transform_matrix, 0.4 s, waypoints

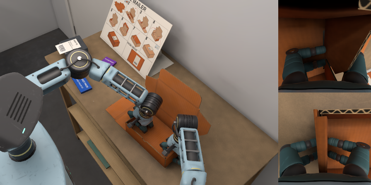R 495 -142 -2, -14 0 -99, -9 100 1, 11, tips 19 -14 106, 19 13 106, -19 14 106, -19 -14 106. L 487 83 -8, -3 34 -94, -9 94 34, 0, tips 19 8 108, 19 -4 104, -19 -4 104, -19 8 107. Base. Camera 83 -454 1018, 39 50 -77, 79 -61 0
right matrix: -0.987 -0.086 -0.137 0.495 -0.087 0.996 -0.001 -0.142 0.137 0.011 -0.991 -0.002; gripper: 0.011; thumb: 0.019 -0.014 0.106; index: 0.019 0.013 0.106; middle: -0.019 0.014 0.106; ring: -0.019 -0.014 0.106
left matrix: -0.995 -0.091 -0.032 0.487 -0.096 0.936 0.340 0.083 -0.001 0.341 -0.940 -0.008; gripper: 0.000; thumb: 0.019 0.008 0.108; index: 0.019 -0.004 0.104; middle: -0.019 -0.004 0.104; ring: -0.019 0.008 0.107
base: 0.000 0.000 0.000

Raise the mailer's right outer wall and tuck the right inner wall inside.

right matrix: -0.984 -0.088 -0.153 0.494 -0.088 0.996 -0.008 -0.142 0.153 0.006 -0.988 -0.018; gripper: 0.010; thumb: 0.019 -0.012 0.105; middle: -0.019 0.013 0.106; ring: -0.019 -0.012 0.105
left matrix: -0.995 -0.087 -0.039 0.486 -0.095 0.931 0.354 0.084 0.006 0.356 -0.935 -0.019; thumb: 0.019 -0.003 0.100; index: 0.019 0.007 0.096; middle: -0.019 0.007 0.097; ring: -0.019 -0.007 0.095
